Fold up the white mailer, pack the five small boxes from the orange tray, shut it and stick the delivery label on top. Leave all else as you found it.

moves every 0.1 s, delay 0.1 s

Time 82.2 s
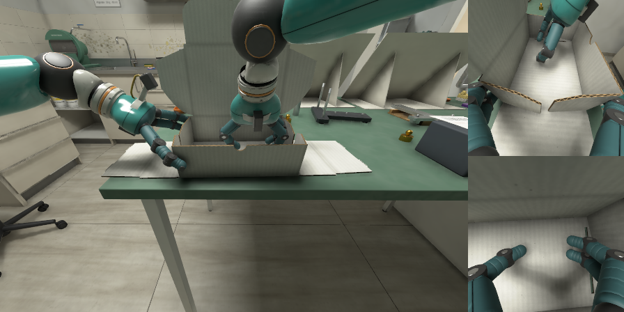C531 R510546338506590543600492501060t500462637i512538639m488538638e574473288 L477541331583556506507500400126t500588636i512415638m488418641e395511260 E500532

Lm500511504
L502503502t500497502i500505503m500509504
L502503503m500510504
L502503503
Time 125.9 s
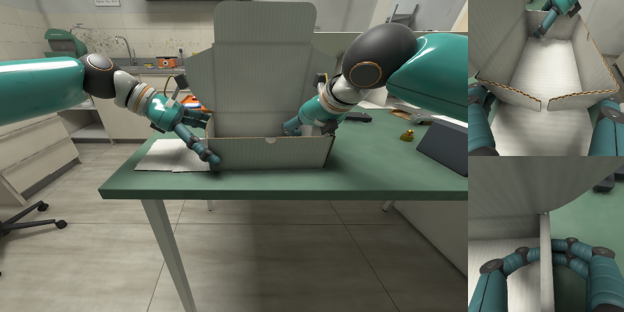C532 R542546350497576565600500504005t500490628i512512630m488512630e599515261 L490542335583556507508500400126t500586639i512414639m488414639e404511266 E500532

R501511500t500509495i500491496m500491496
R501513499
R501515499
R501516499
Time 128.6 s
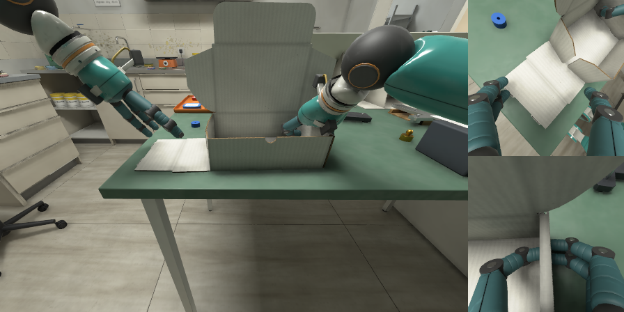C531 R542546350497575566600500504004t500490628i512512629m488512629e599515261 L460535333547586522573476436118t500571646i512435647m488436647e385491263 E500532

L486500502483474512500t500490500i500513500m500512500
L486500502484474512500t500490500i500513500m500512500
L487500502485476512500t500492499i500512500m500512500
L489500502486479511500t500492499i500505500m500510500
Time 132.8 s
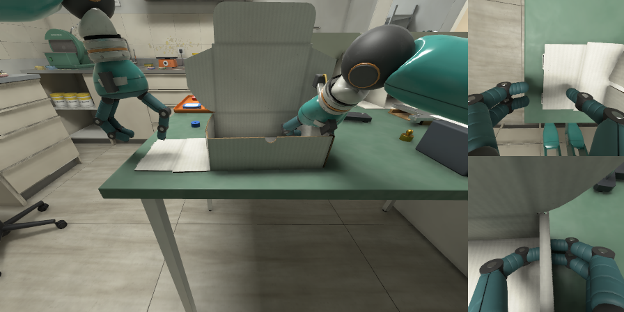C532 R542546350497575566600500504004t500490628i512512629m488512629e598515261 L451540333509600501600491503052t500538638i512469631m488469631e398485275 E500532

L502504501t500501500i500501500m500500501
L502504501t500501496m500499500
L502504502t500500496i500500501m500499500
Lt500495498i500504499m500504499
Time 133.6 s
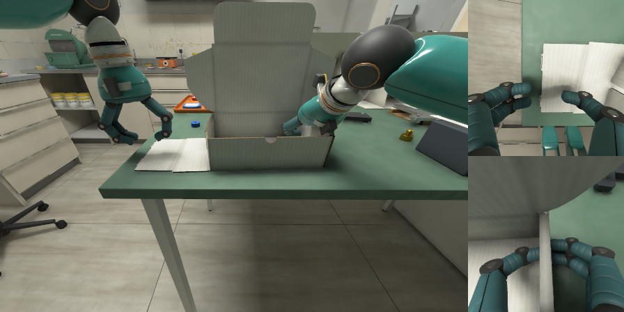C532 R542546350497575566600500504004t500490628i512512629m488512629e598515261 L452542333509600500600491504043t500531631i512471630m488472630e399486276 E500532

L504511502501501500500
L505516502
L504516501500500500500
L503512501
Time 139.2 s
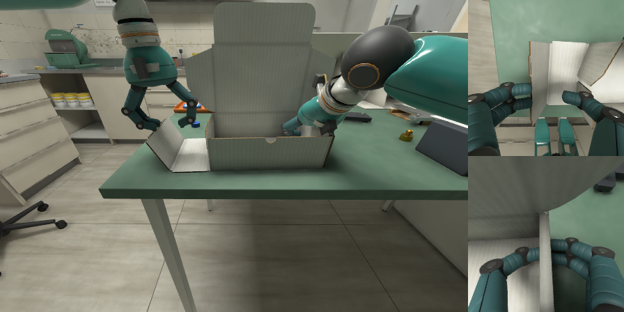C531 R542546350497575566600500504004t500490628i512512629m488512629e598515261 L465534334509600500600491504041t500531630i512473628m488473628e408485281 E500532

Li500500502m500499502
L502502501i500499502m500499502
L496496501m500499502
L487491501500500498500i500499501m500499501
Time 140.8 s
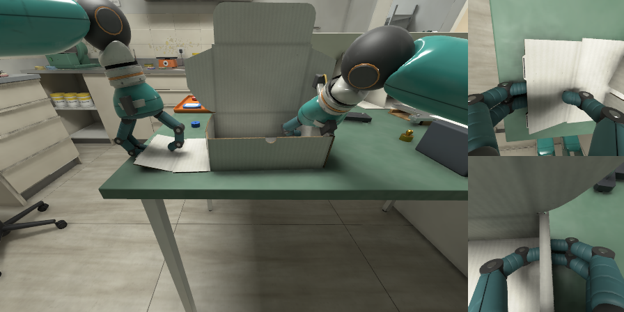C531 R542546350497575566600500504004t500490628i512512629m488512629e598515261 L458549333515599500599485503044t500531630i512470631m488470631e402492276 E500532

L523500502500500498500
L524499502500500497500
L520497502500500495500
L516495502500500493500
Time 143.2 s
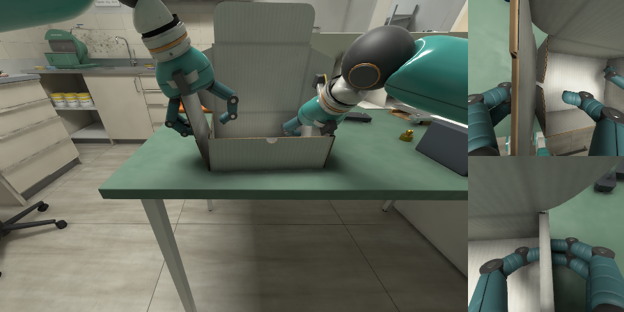C532 R542546350497576565600500505004t500490628i512512629m488512629e598515261 L486533332528591532595469503044t500531630i512471630m488471630e406493277 E500532

L464477503496501504500i500499501
L466467506496501506500
L461474508496501507500
L454488508497501507500
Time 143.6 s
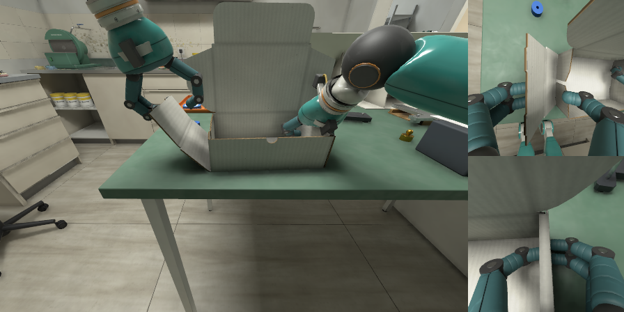C531 R542546350497576565600500505004t500490628i512512629m488512629e599515261 L470523333525593527596473503044t500531630i512470630m488470630e397485274 E500532

L449500505497501506500
L449509501497500505500
L453518500498500504500
L462527500498500503500e482503483
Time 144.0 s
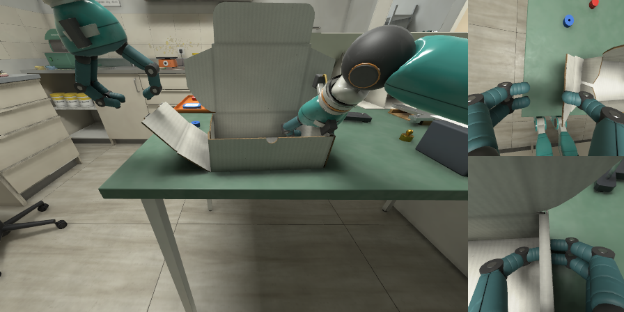C531 R542546350497576565600500505004t500490628i512512629m488512629e599515261 L449521334517596523598482503044t500531630i512470630m488470630e388481269 E500532

L478537501e490509488
L496542501
L516529502
L530512503
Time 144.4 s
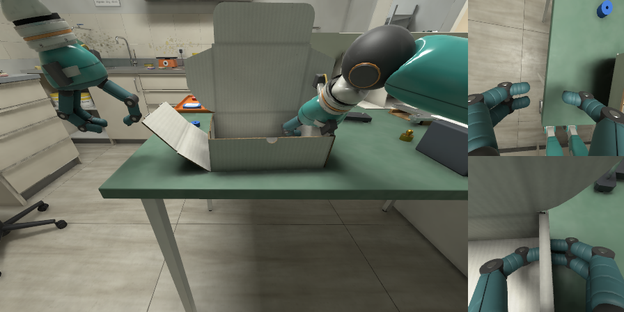C531 R542546350497576565600500505004t500490628i512512629m488512629e599515261 L438533334514597521599485504044t500531630i512470630m488470630e383485263 E500532

L534497503501500499500
L533490503502500497500
L533488503503499494500
L533490503503499491500
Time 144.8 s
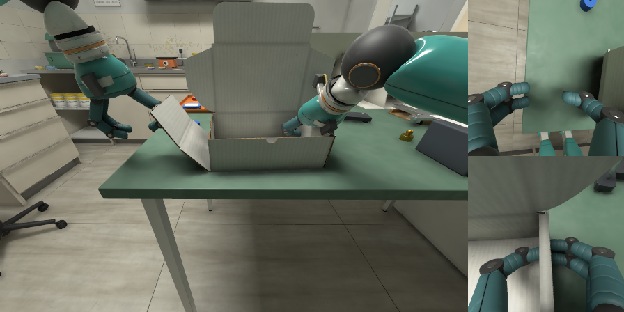C532 R542546350497576565600500505004t500490628i512512629m488512629e599515261 L452536334516596523598482503044t500531630i512470630m488470630e390488268 E500532

L532493504504499489500
L531496506505499489500
L530499507505498489500t500501499e506510501
L529500508506498489500e506510500
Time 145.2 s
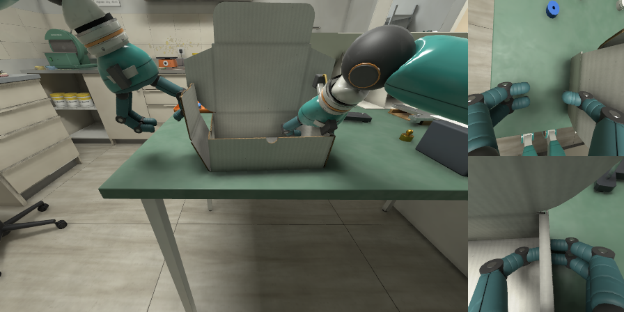C531 R542546350497576565600500505004t500490628i512512629m488512629e599515261 L464532335528592528595470504044t500531630i512470630m488470630e393492270 E500532

L526500507506498491500
L523499506506497492500t500501500
L521499505506497493500
L521500506506497494500
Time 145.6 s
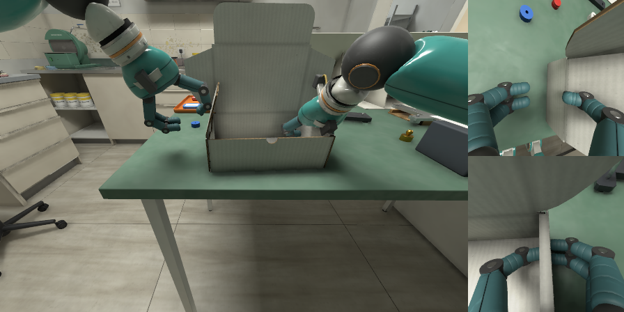C531 R542546350497576565600500505004t500490628i512512629m488512629e599515261 L477531338540584537590456503044t500531629i512470630m488470630e396496270 E500532

L520502506506496495500t500501501
L518506507507496497500
L516509508508496498500e512520498
L514512509508495500500t500501502m500501500e516527496
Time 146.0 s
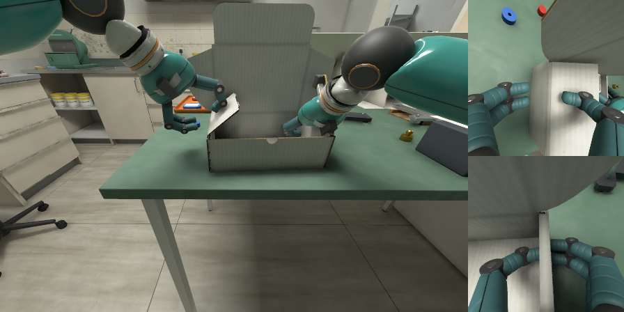C531 R542546350497576565600500505004t500490628i512512629m488512629e599515261 L486531340545575548585447503043t500530628i512470630m488470630e400501270 E500532

L512514509508495503500e519528495
L509513509509494505500e521525494
L506512508509494507500t500501502e521523494
L505511508509495509500t500500501i500503500e522521495
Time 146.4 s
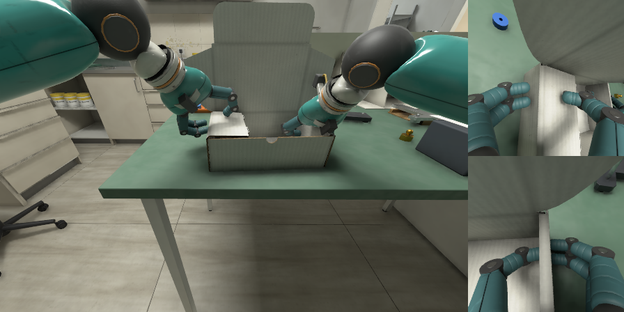C531 R542546350497576565600500505004t500490628i512512629m488512629e599515261 L491535344539569561586449503044t500531629i512470630m488470630e407512268 E500532

L504511508508496511500t500495498m500504499e523518497
L503510507506497513500t500495498e523514498
L501510507505497514500e522511499
L500509507504498514500i500501499m500506499e521509500
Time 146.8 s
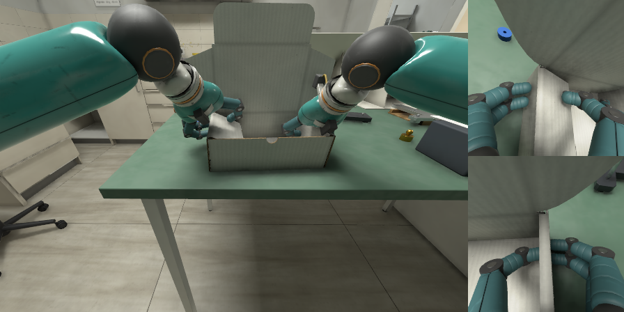C531 R542546350497576565600500505004t500490628i512512629m488512629e599515261 L492537346525566571592462502042t500530629i512472630m488468630e416519266 E500532

L499509506500499512500t500497500i500501499m500506499e517505502
L499509505497500510500t500497500i500502499e513502503
L498508504496500508500t500496500i500502500m500505500e511500503
L498508503496500507500i500503500m500505500e510499503
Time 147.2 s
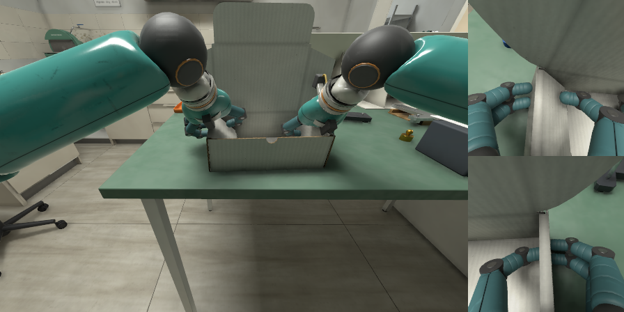C531 R542546350497576565600500505004t500490628i512512629m488512629e599515261 L491540348513568572598479503037t500527628i512474629m488472629e423521267 E500532

L498507503496501508500t500496500i500503500m500505500e508497505
L498508503495501508500t500495499i500504499m500505499e507494507
L497508503495500509500t500495499i500504499m500505499
L497508503495500510500t500495499i500505499m500505500
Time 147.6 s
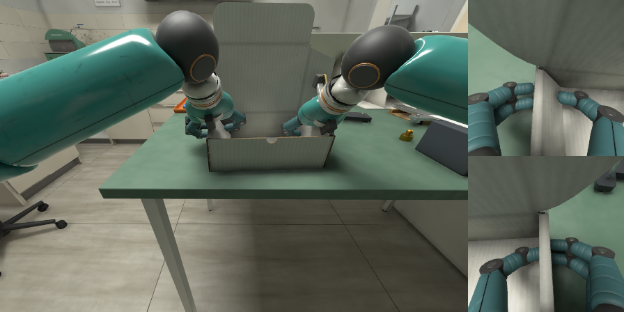C531 R542546350497576565600500505004t500490628i512512629m488512629e599515261 L490542348506573568599489503030t500524628i512477629m488476629e427520269 E500532

L497508503495500510500t500495499i500505499m500505500
L497507502496500509500t500495499i500505499m500505500
Lt500494499i500505499m500505499
Lt500493498i500506498m500505498
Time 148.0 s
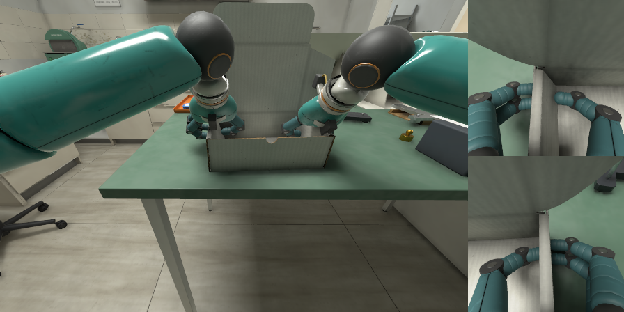C531 R542546350497576565600500505004t500490628i512512629m488512629e598515261 L489544349496577563600503503023t500520627i512480629m488480629e430517272 E500532

Lt500492498i500508498m500506498
Lm500507498
Lt500491497i500509497
L498505502499500497500m500508497
L497504502499500494500t500490496i500510496
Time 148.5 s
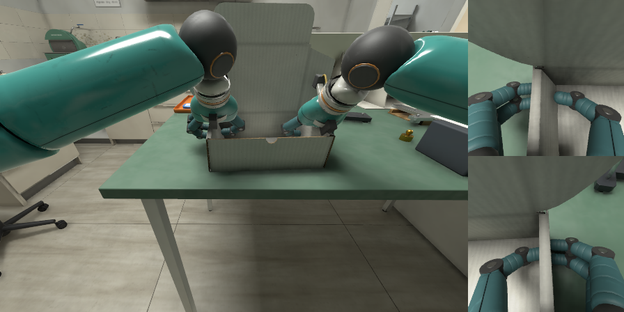C531 R542546350497576565600500505004t500490628i512512629m488512629e598515261 L489544348495577563600504503022t500519628i512480629m488481630e431517272 E500532

L497504502499499493500t500489496i500511496m500509497
L498504502500499493500t500488495m500509496
L498503502500500493500
L497503502500500493500t500487493i500510496m500510496
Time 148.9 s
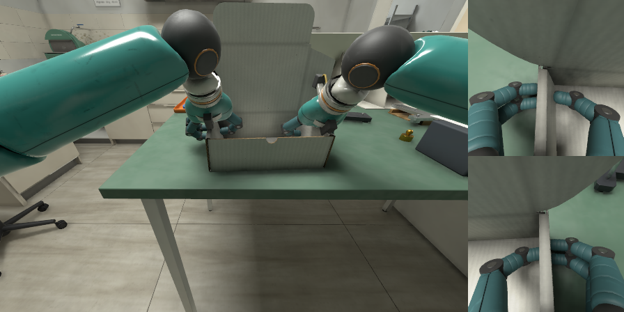C531 R542546350497576565600500505004t500490628i512512629m488512629e598515261 L489544348504577563600492503019t500519629i512483629m488482629e428519270 E500532

L497503502500500492500
L498503502500499492500
L499503502500499492500t500486492i500509496m500510496
L499503501500500492500e492504494
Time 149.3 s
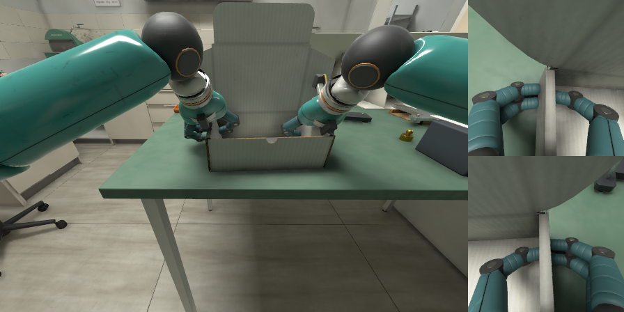C531 R542546350497576565600500505004t500490628i512512629m488512629e599515261 L488544349513576563598481503015t500517629i512486628m488484629e425521268 E500532

L500503501500500492500
L500503501500500492500
hold
hold
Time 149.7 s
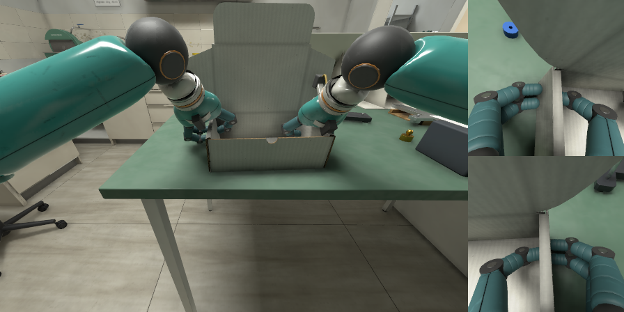C531 R542546350497576565600500505004t500490628i512512629m488512629e599515261 L488544349521574564596471503013t500516629i512487628m488484628e422523265 E500532

L501502501
hold
hold
L502503502499499501500t500492495i500504498m500507498
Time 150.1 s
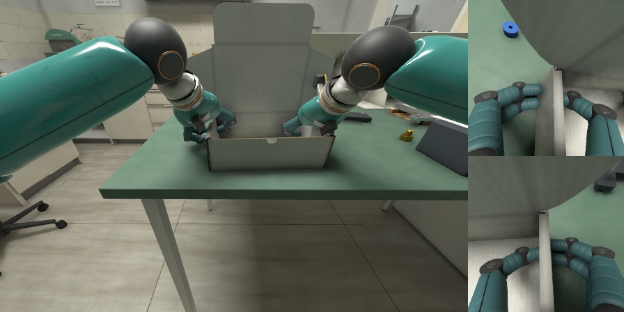C531 R542546350497576565600500505004t500490628i512512629m488512629e599515261 L488544349521574563596471503012t500515629i512487628m488484628e422523265 E500532

L503503502499499504500t500498499i500501500m500502500
L504503502499499505500t500501500i500499500m500499500
L504504502499500505500
L504504502499500505500t500503500i500499500m500498500
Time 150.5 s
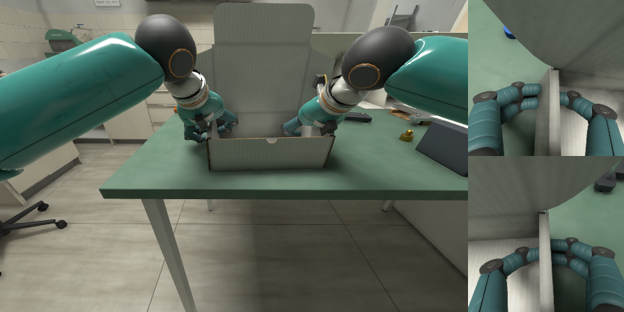C531 R542546350497576565600500505004t500490628i512512629m488512629e599515261 L488544349515576563597477504014t500515629i512486628m488483629e424522266 E500532

L504504502498500506500t500504500i500498500m500497500
L504504503498500508500t500507501i500495501m500494501
L503505502498500509500t500506501i500493502m500493502
L502505502498500510500i500493502m500492502
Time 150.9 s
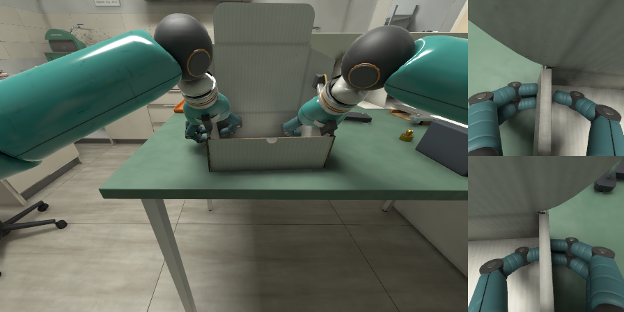C531 R542546350497576565600500505004t500490628i512512629m488512629e599515261 L489545349507579561599488504023t500521629i512481629m488479629e427520269 E500532

L501504502498500510500i500494502m500497501
L501505502498500510500t500501500i500498501m500502501e509491509
L501505502498500509500i500501500m500503500
hold
